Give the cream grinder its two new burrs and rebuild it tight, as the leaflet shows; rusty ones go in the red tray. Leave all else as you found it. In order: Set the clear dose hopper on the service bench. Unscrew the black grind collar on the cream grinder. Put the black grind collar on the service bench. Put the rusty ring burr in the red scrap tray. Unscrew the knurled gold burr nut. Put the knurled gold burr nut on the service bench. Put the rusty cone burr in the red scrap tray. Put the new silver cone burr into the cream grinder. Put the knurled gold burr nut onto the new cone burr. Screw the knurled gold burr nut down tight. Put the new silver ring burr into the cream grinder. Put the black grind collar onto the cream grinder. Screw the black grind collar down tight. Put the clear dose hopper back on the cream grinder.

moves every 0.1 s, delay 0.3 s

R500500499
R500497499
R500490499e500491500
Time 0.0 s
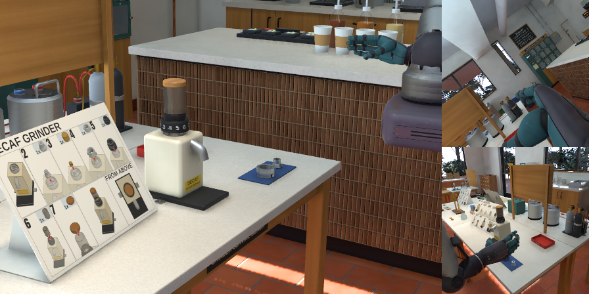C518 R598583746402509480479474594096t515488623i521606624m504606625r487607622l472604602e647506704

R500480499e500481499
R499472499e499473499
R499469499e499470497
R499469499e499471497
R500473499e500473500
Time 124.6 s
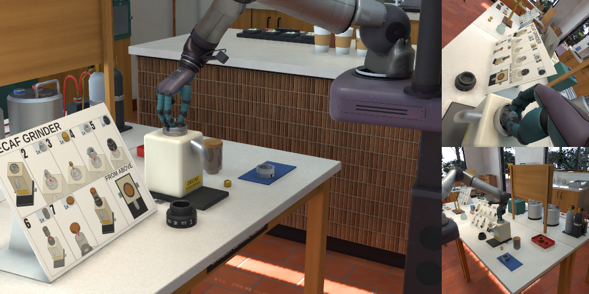C518 R469620681500600500423500436017t515532624i524563625m506563625r490543556l478541551e512527629

Ri500504500m500505500r500499503l500499503
Rt500495501i500501500m500502500r500498506l501498506
R501496500t500495501r500499504
R501490500t500494501r500500504l500500503
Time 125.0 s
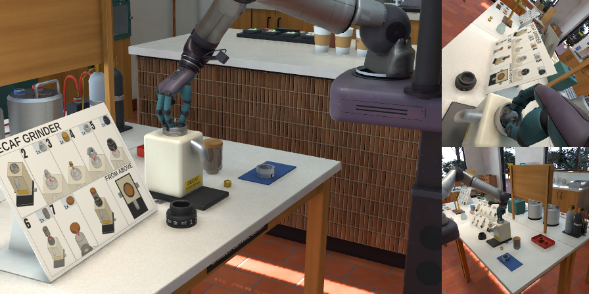C518 R469620681500600500423500436026t515528624i524570625m506568625r490542558l478541553e512527629

R507481503500502500500t500492501i500502500m500503500r500500502l500500502e504492496
R517474507500505500500m500502500r500500502
R534475514500510500500t500499500i500501500
R553483522500515500500r500500502l501500501
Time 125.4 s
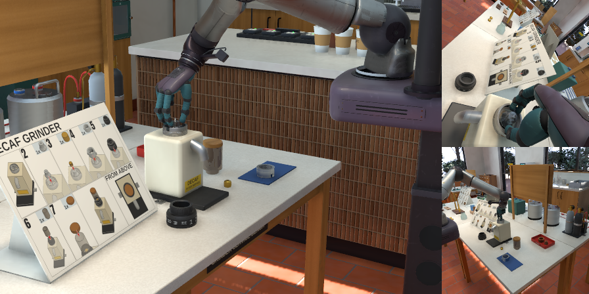C518 R469618681500600500423500436031t515524625i524570625m506570625r490541563l478540558e512526628

R567496528500519500500t500502499r500499501
R573510531499522500500r500499501e498496518
R567527528499523500500t500501500e490512522
R554545523500523500500
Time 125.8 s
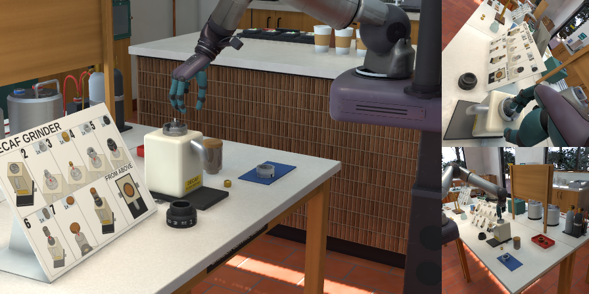C518 R481611686500600501415500447036t515521625i524571625m506572625r490541565l479539559e515520627

R536563515500523499500
R519575507500523499500e482546517
R507580502500523499500e484552511
R499580499501521500500e487555506
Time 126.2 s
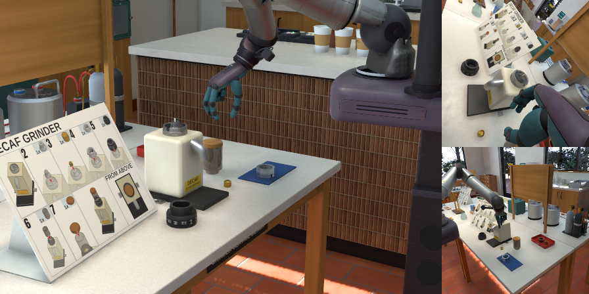C518 R502622695499600500404499471034t515522624i524571625m506572625r490540566l479539560e513522634

R497570498501518500500e491548504
R497553497501512500500e494535500
R498532498501507501500e497522500
R499515499e499513500
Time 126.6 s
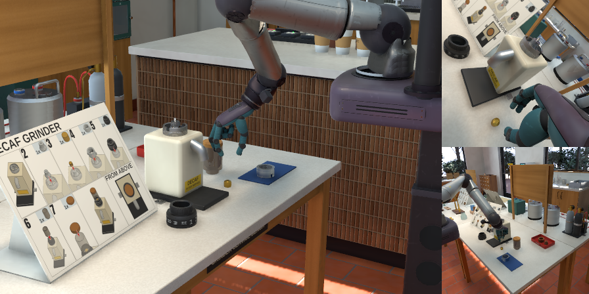C518 R504649696500600500400500497034t515522624i524571625m506572625r490540566l479539560e507538639

hold
R500501500500500500500
hold
hold
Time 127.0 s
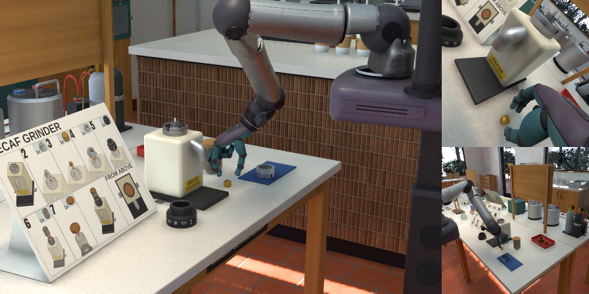C518 R503660696500600500400500506034t515522624i524571625m506572625r490540566l479539560e506548640

R501503500t500501500
R501507500t500505499i500498499m500498499
R501513500t500502500i500498500m500497500
R501515501t500505499i500498500m500498500
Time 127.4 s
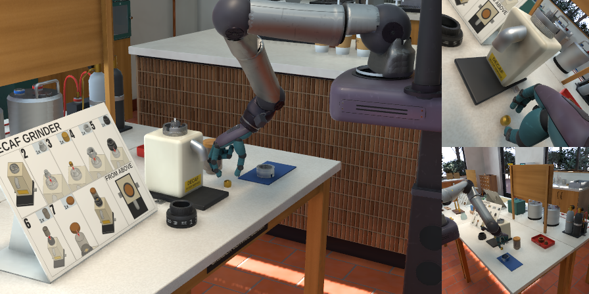C518 R503660696500600500400500506034t515522624i524571625m506572625r490540566l479539560e506548640

R501514501t501509498i499496499m500496499r500500497l500500497
R501511501t500501500i500499500m500499500r500501500l500499500
R501507500t500503500i500498500m500497500r500500499l500500499
R501503500500499500500t499495501i500498501m500497501r500500502l500500502
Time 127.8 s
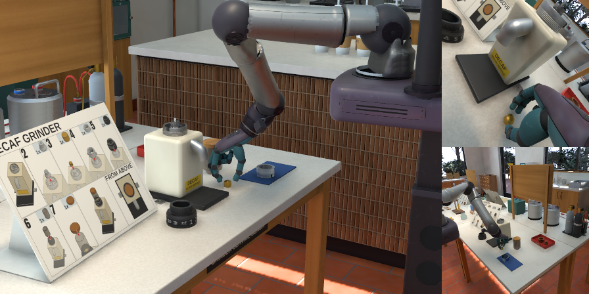C518 R503664696500600500400500506027t515527624i524569625m506569625r490540566l479539559e505551640

Ri500497501m500496501l500500501
Ri500496500m500496500
Ri500495500m500495500
Ri500494500m500494500
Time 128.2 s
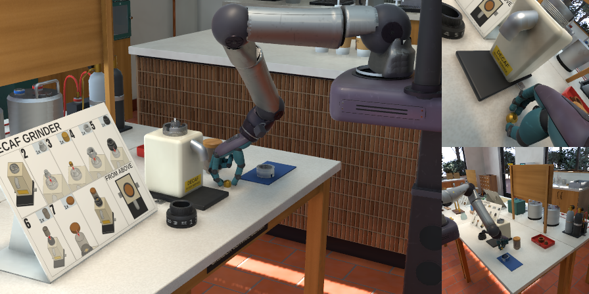C518 R503667695500600500400500505023t515528624i523566625m506565625r490540565l479539559e505554641

Ri500495500m500495500
Ri500494500m500494500
Ri500494500m500494500
Ri500494500m500494500
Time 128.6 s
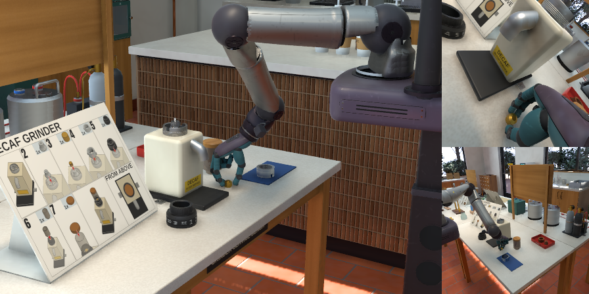C518 R503667696500600500400500505019t515526624i524560626m506559626r490540566l478539560e505554641

R501496500t500503500i500498499m500498499
R501491500t501509499i499498499m500498498r500500499l501500499
R501483500500496501500t502515497i499496498m499496497r500500497l501500497e501492498
R501473501500488500500t502516496i498494498m499494497e501487498
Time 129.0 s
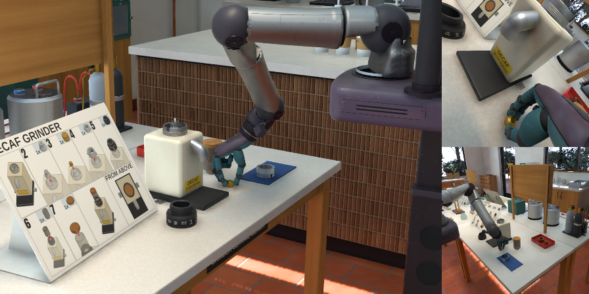C518 R503667696500600500400500505015t515524624i524554626m507553626r490540566l478539560e505554641

R501467501500474500500i498493497m499494497r500500497l501500497e501490503
R501463501500459500500t501515496i498490496m500492496r500500497l501501497e500495507
R501464501499447500500m500492497r500500497e499501511
R502464501499440499500i498490497r500500497l500500498e499506511
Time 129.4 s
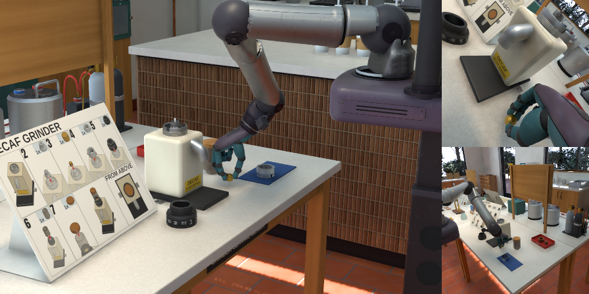C518 R503660695500600501400500497012t515528624i524555626m506554625r490540563l479539557e505551641

R502465501499436499500i498491497r500500497l500500498e499508508
R503465500499435499500e500501507
R502465500499435499500e501483511
R501464501499435499500r500501498l500501499e504464514
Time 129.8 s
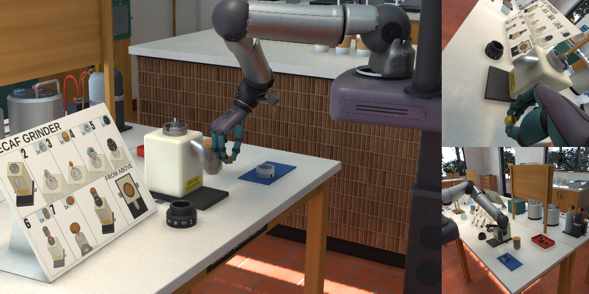C518 R503648695500600501420501440011t515527624i524554626m507553626r490540560l479539554e505550643

R500464501499435499500e504465507
R499464501499435500500e506466499
R497464500499435499500r499501499l500501499e505476486
R495464499499435499500
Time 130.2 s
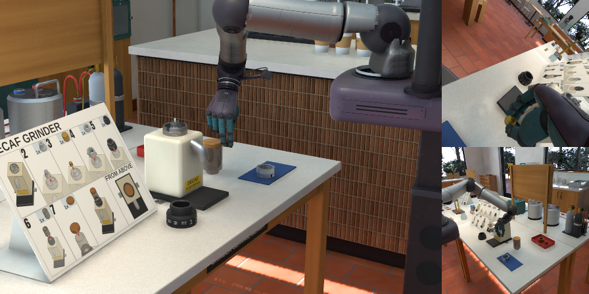C518 R503637695500600501484501401011t515527624i524554626m507553626r490541557l479540552e506545645

R492466498500434499500
R490467496500435499500t502516496r500502499
R486470494500435499500e510492453
R481473492500435499500e513496448
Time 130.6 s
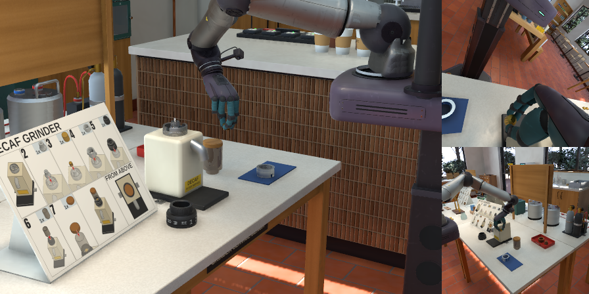C518 R502625695500600500557500418011t515527624i524554626m507553626r490542556l478541551e508536642

R477478490500434499500e516497446
R474483488500434499500e520495446
R472487487500434499500e523495447
R470491487500434500500e525506444
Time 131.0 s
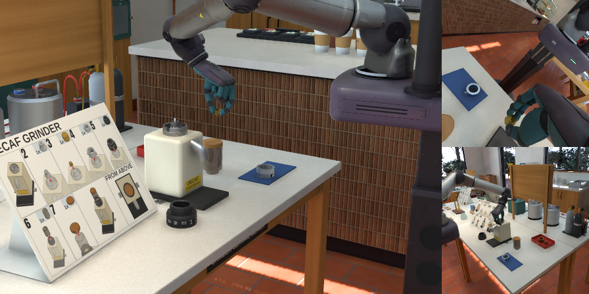C518 R497615693500600500598500480011t515527624i524554626m507553626r490543556l478541551e511532627

R469494487500435500500e527512444
R469497486500435500500e528511449
R468498486501434500500e529504457
R468499486501434500500e528489469
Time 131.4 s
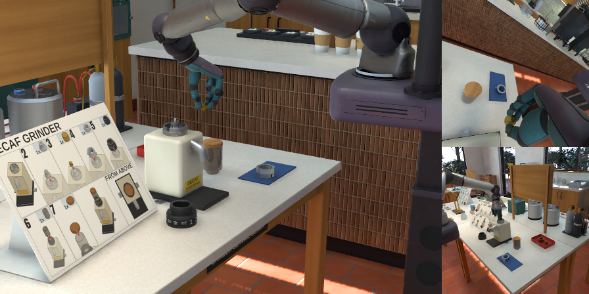C518 R487611689500600499584501554011t515527624i524554626m507553626r490543556l478541551e518531609

R470500487501437500500
R473502487501443500500
R479505490501455501500
R486506493501470501500
